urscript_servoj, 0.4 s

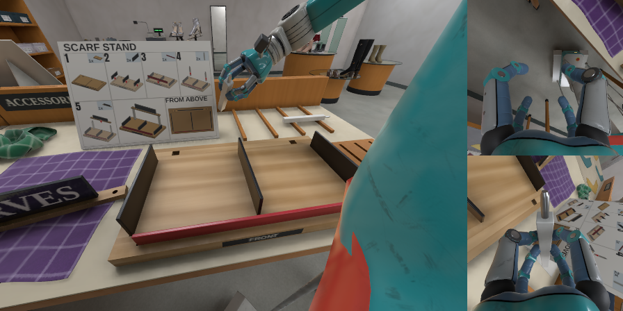R joints 62 98 -93 110 -11 27 163, 431 -367 164, 43 68 -60, 88 -45 13, 22, tips 0 -17 121, 17 0 121, 0 18 123, -18 0 122. L joints 53 74 -38 121 -88 101 11, 382 329 232, 0 0 -100, 70 -71 0, 70, tips 0 42 123, 42 0 123, 0 -42 123, -42 0 123. Torso joints 477. Base. Head -48 38. Camera 134 -64 283, 53 -59 -62, -74 -67 0
servoj([1.0874, 1.7120, -1.6149, 1.9163, -0.1934, 0.4718, 2.8509]) # right
rq_move(211) # right
set_thumb([0.000, -0.017, 0.121]) # right
set_index([0.017, 0.000, 0.121]) # right
set_middle([0.000, 0.018, 0.123]) # right
set_ring([-0.018, 0.000, 0.122]) # right
servoj([0.9329, 1.2990, -0.6692, 2.1094, -1.5282, 1.7697, 0.1967]) # left
rq_move(113) # left
set_thumb([0.000, 0.042, 0.123]) # left
set_index([0.042, 0.000, 0.123]) # left
set_middle([0.000, -0.042, 0.123]) # left
set_ring([-0.042, 0.000, 0.123]) # left
set_torso([0.477])
set_base([0.000, 0.000, 0.0000])
set_head([-0.8385, 0.6642])

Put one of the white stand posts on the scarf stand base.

servoj([1.0540, 1.5385, -1.5755, 2.0125, 0.5120, 0.2496, 2.8531]) # right
rq_move(241) # right
set_thumb([0.000, 0.009, 0.103]) # right
set_index([-0.020, 0.000, 0.091]) # right
set_middle([0.000, -0.021, 0.087]) # right
set_ring([0.020, 0.000, 0.088]) # right
servoj([0.9323, 1.2963, -0.6714, 2.1098, -1.5312, 1.7689, 0.1984]) # left
rq_move(114) # left
set_thumb([0.000, 0.041, 0.123]) # left
set_ring([-0.043, 0.000, 0.123]) # left
set_torso([0.478])
set_base([0.000, 0.000, -0.0007])
